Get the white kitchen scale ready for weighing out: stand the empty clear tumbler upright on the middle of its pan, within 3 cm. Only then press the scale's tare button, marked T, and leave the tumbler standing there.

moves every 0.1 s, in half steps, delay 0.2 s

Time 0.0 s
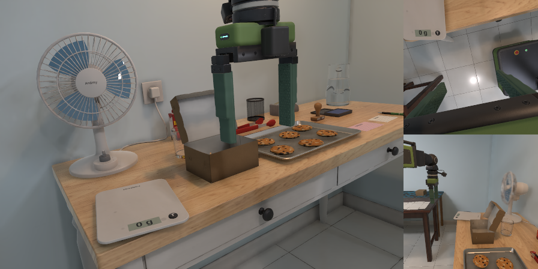C515 R520531357500600500583500555110e545464360

hold
R500494500
R500480500e500480500
R500462500e500462500
R500448500e500450500
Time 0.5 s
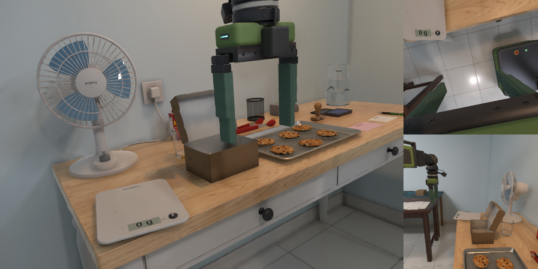C515 R520531357500600500583500555110e545464360

R500444500e500444500
R500454500e500454500
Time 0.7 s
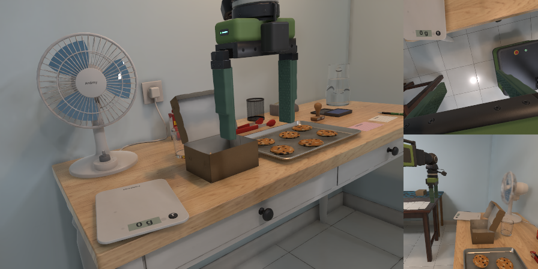C515 R520528357500600500583500555110e545461360

hold
hold
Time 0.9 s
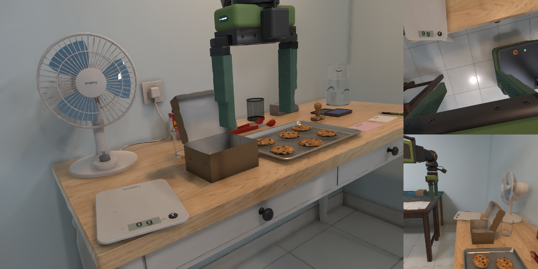C515 R520524357500600500583500555110e545457360

hold
hold
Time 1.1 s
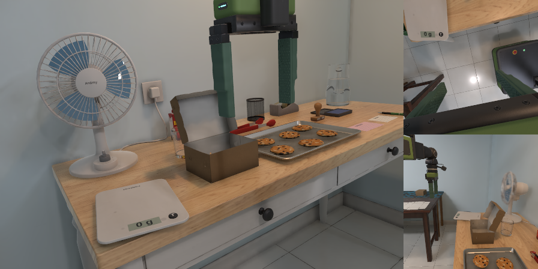C515 R520521356500600500583500555110e545454360

R492500527497500499500
R482500557495500496500
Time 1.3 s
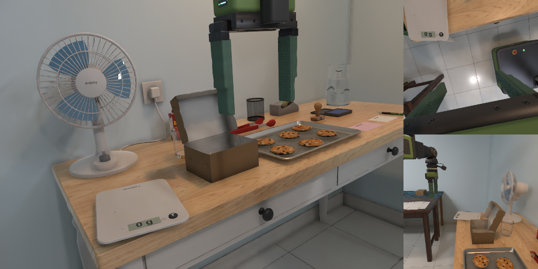C515 R520521356500600500583500555110e545454360

R470500593493500495500
R462498617490500494500
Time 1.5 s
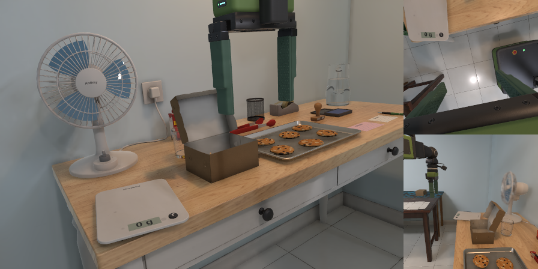C515 R519521358500600499583500555110e544454361

R459498632490500494500
R459498637489500492500
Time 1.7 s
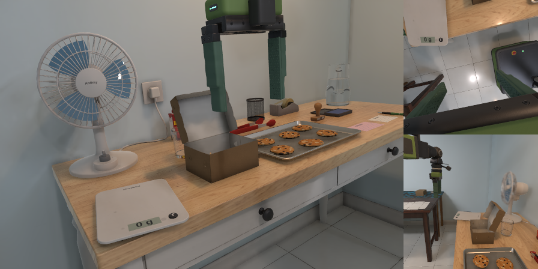C515 R517521365502600497583500555110e542454366

R458496640489500492500
R458496640489500492500
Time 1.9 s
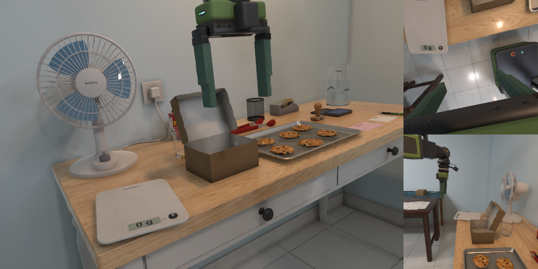C515 R514520375504600494583500555110e538454376

R458496640489500492500
R458496640489500492500
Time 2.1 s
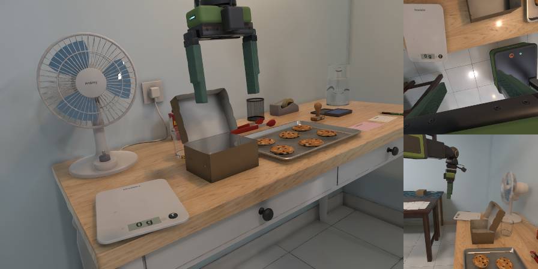C515 R511520386506599491583500555110e533454387

R458494640489500492500
R456494640489500492500
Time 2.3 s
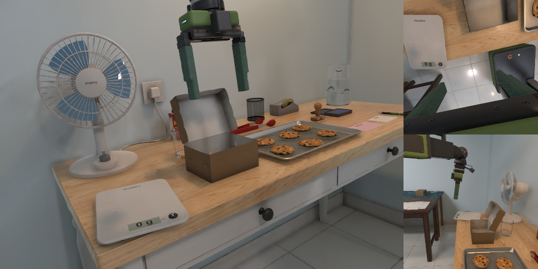C515 R507520397508599487583500555110e528454398

R456494640489500492500
R456494640489500492500
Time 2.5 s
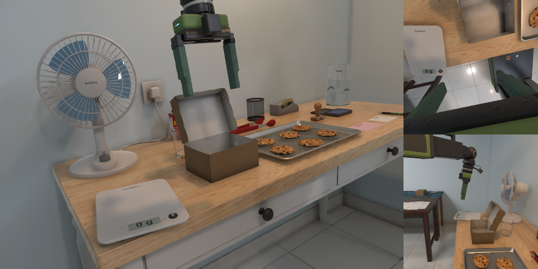C515 R504519407510598484583500555110e523454409

R456494640492500493500
R458494640493500495500
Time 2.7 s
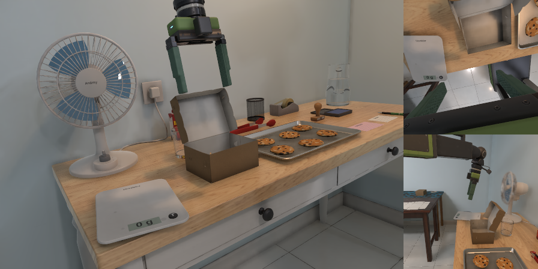C515 R501519418512597481583500555110e518454420

R458494640494500497500
R456496640496500497500
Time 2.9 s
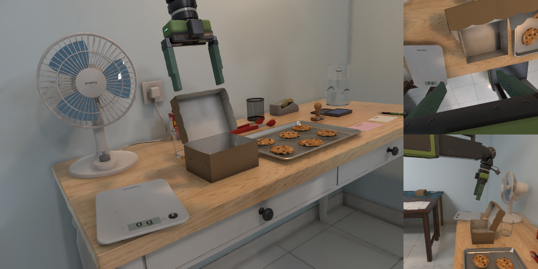C515 R497519429514597478583500555110e512454432

R456498640
R456500640
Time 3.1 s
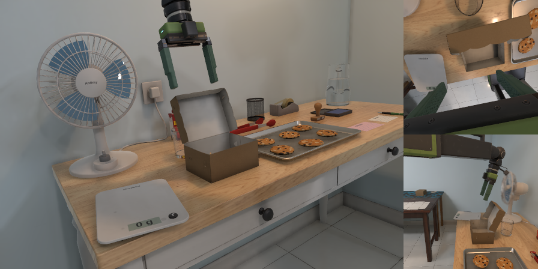C515 R494518440515596476583500555110e508454442

R460502634
R462502626504500503500
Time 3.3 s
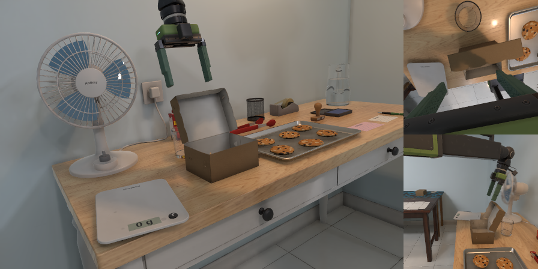C515 R491518450516596476583500555110e503454453

R468504603
R475504581506500503500
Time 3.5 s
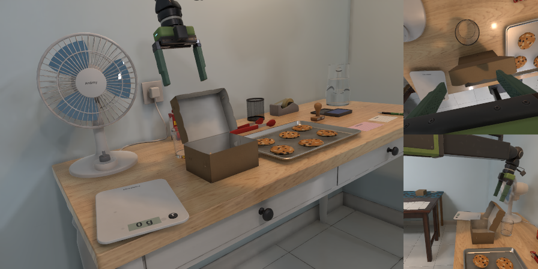C515 R487518461516596476583500555110e499454463

R486502550
hold
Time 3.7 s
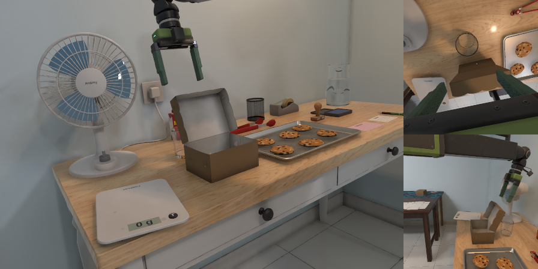C515 R485518469515596477583500555110e497454471

R498500510
R499500503
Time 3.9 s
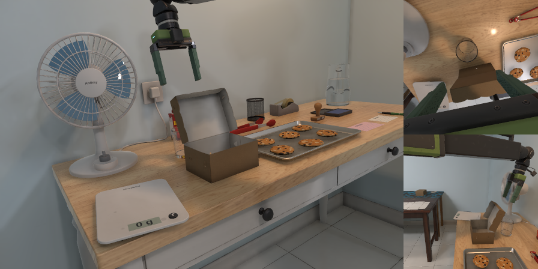C515 R484518473514596478583500555110e495454475

hold
hold
R500504500
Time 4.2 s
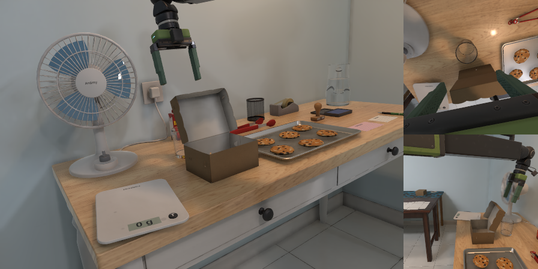C515 R483518474514597479583500555110e495454475

R500514500e498514501
R500530500e498530501
R500548500e500544500
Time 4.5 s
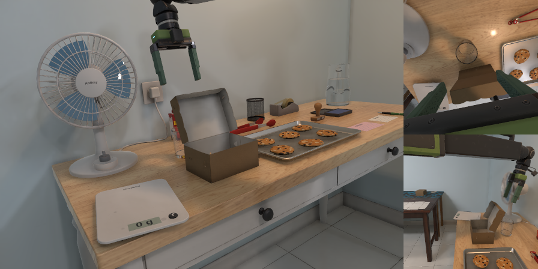C515 R483518474514597479583500555110e495454475

R500564500e503556496
R500574500e503562494
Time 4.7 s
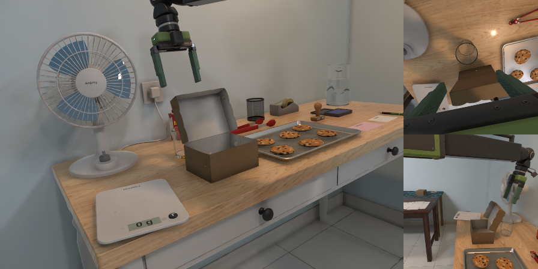C515 R483521474514597479583500555110e495455475

R500576500e504562495
R500576500e503562496
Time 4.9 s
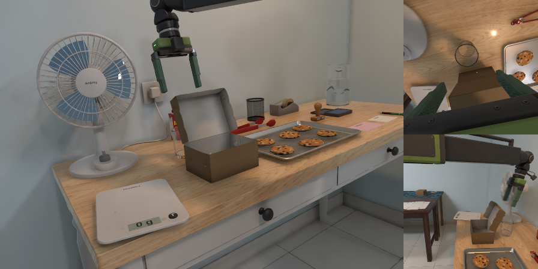C515 R484525474514597479583500555110e495459475

R498576501e502562499
R498574501e500562500
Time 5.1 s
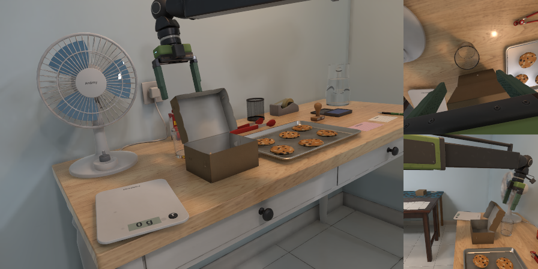C515 R484530474514597480583500555110e496464475

R500574500e500562500
R500574500e500562500
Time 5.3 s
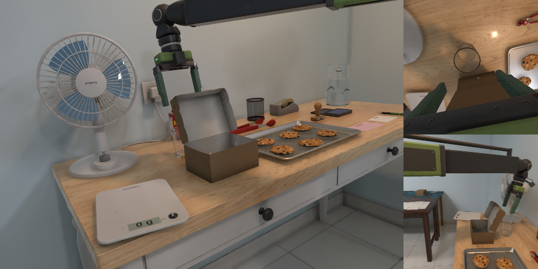C515 R483536474513597480583500555110e496469474

R500570500e499562503
R500560500e495562507
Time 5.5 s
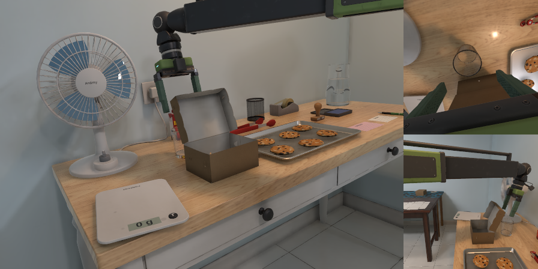C515 R483540474514597480583500555110e496474474

R500544500e497546506
hold
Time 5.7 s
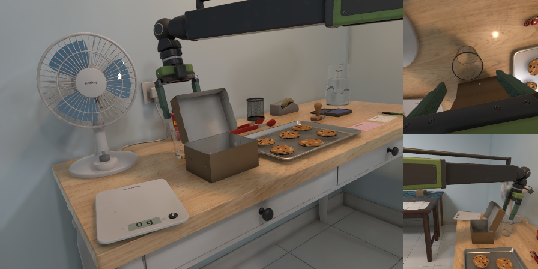C515 R483545474514597479583500555110e496479474

R500508500
hold
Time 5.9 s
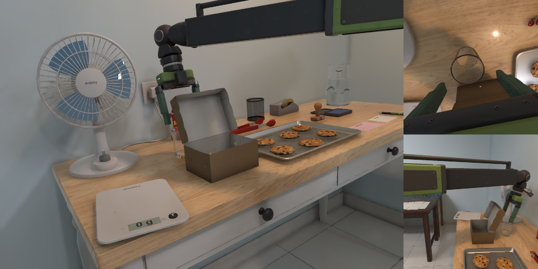C515 R483549474514597479583500555110e495484475

hold
R500500500
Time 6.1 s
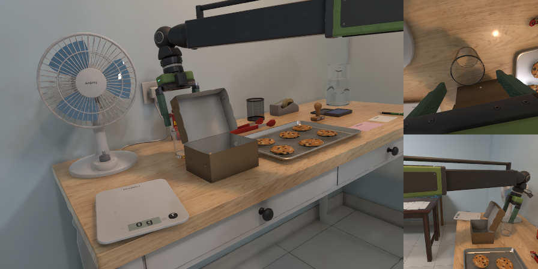C515 R483550474514597479583500555110e495485475

R500508500e500510500
R500526500e500526500
R500546500e500544500
R500562500e502556499
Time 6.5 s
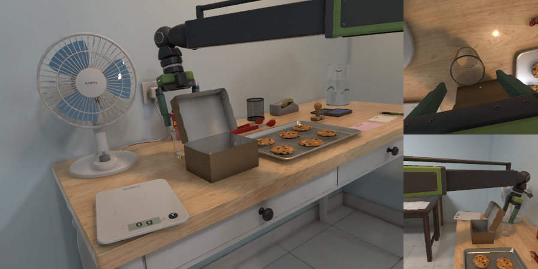C515 R483550474514597479583500555110e495485475

R500568500e502562499
R500564500e500562500
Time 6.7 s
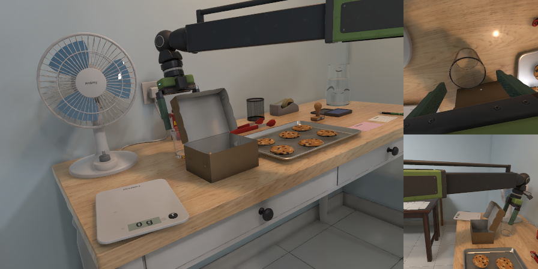C515 R483554474514597479583500555110e495488475

R500550500e499552503
Re497532504
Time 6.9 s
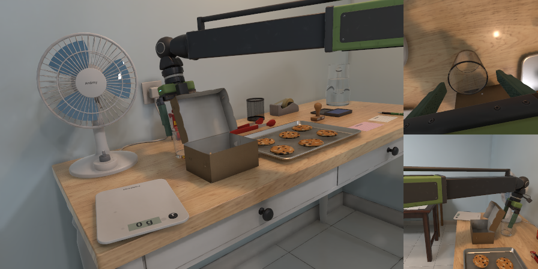C515 R483559474514597479583500555110e495493475

hold
hold
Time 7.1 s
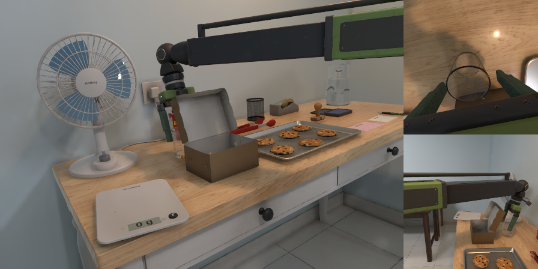C515 R483563474514597479583500555110e495497475

hold
R496500500
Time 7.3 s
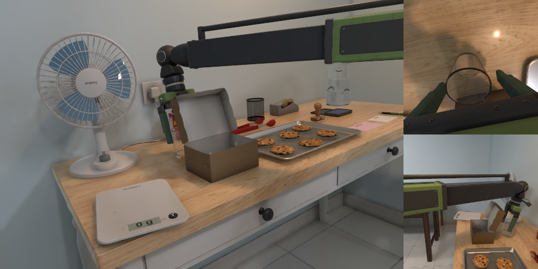C515 R483564474514597479583500555110e495499475

R494500501500500500465
hold
R496500500
hold
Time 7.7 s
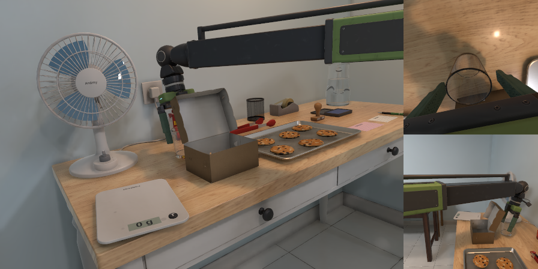C515 R483564474514597479583500555103e495499475

hold
hold
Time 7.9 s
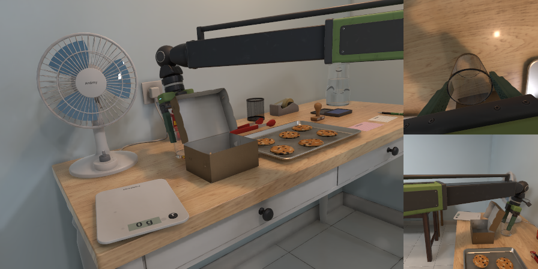C515 R483564474514597479583500555079e495499475

hold
hold
